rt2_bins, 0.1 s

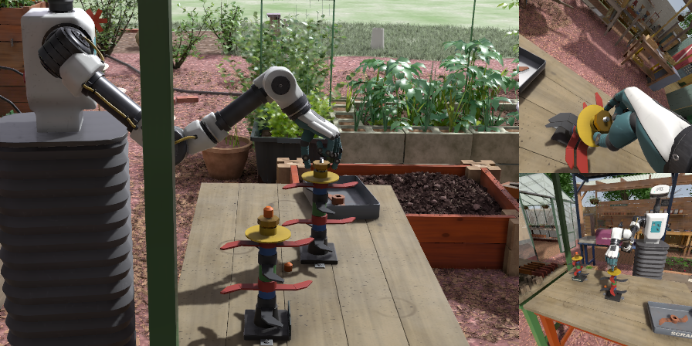R 609 -360 239, 0 0 -100, 98 -19 0, 30, tips 15 15 124, 15 78 125, 7 43 74, -10 40 65, -21 39 58. Base. Camera 194 -2081 788, 15 94 -31, 99 -15 1

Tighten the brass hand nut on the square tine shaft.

0 128 128 128 128 128 168 184 128 132 128 129 125 128 128 128 128 128 128 128 128 128 128 128 128 128
